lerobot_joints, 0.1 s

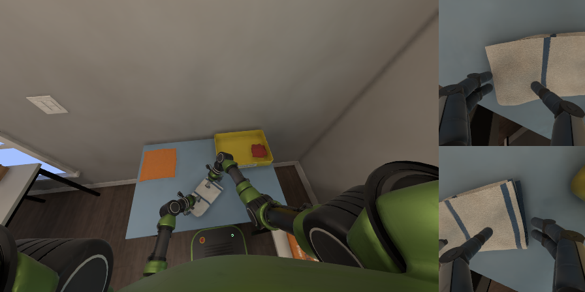R joints -17 11 66 43 -93 68, 442 -19 836, -6 8 -99, 57 -81 -10, 64, tips 0 -41 145, 12 39 147, -12 40 147. L joints -7 -27 102 44 -50 111, 316 120 836, 5 -9 -99, 57 -81 10, 64, tips 0 41 145, 12 -40 146, -12 -40 146. Torso joints 785. Base. Head -8 56. Camera 103 -9 1779, 55 -8 -83, -14 -99 0
{"right_j1.pos": -16.8, "right_j2.pos": 10.9, "right_j3.pos": 65.8, "right_j4.pos": 43.0, "right_j5.pos": -93.3, "right_j6.pos": 67.7, "right_grip.pos": 50, "right_thumb_x.pos": 0.0, "right_thumb_y.pos": -41.2, "right_thumb_z.pos": 145.3, "right_index_x.pos": 11.5, "right_index_y.pos": 39.4, "right_index_z.pos": 146.7, "right_middle_x.pos": -11.5, "right_middle_y.pos": 39.6, "right_middle_z.pos": 146.6, "left_j1.pos": -7.5, "left_j2.pos": -27.1, "left_j3.pos": 102.1, "left_j4.pos": 44.2, "left_j5.pos": -49.8, "left_j6.pos": 110.8, "left_grip.pos": 50, "left_thumb_x.pos": 0.0, "left_thumb_y.pos": 40.9, "left_thumb_z.pos": 145.3, "left_index_x.pos": 11.5, "left_index_y.pos": -40.0, "left_index_z.pos": 146.2, "left_middle_x.pos": -11.5, "left_middle_y.pos": -39.5, "left_middle_z.pos": 146.5, "t1.pos": 785.4, "forward.pos": 0.0, "left.pos": 0.0, "turn_left.pos": 0.0, "pan.pos": -7.9, "tilt.pos": 56.0}

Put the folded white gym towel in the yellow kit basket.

{"right_j1.pos": -17.1, "right_j2.pos": 14.4, "right_j3.pos": 56.7, "right_j4.pos": 42.4, "right_j5.pos": -90.4, "right_j6.pos": 62.7, "right_grip.pos": 51, "right_thumb_x.pos": 0.0, "right_thumb_y.pos": -41.5, "right_thumb_z.pos": 145.3, "right_index_x.pos": 11.5, "right_index_y.pos": 39.3, "right_index_z.pos": 146.7, "right_middle_x.pos": -11.5, "right_middle_y.pos": 39.4, "right_middle_z.pos": 146.6, "left_j1.pos": -6.7, "left_j2.pos": -25.5, "left_j3.pos": 96.8, "left_j4.pos": 46.4, "left_j5.pos": -46.3, "left_j6.pos": 107.8, "left_grip.pos": 51, "left_thumb_x.pos": 0.0, "left_thumb_y.pos": 40.6, "left_thumb_z.pos": 145.3, "left_index_x.pos": 11.5, "left_index_y.pos": -40.4, "left_index_z.pos": 146.2, "left_middle_x.pos": -11.5, "left_middle_y.pos": -39.4, "left_middle_z.pos": 146.5, "t1.pos": 785.4, "forward.pos": 0.1, "left.pos": -0.1, "turn_left.pos": 0.0, "pan.pos": -8.0, "tilt.pos": 56.0}
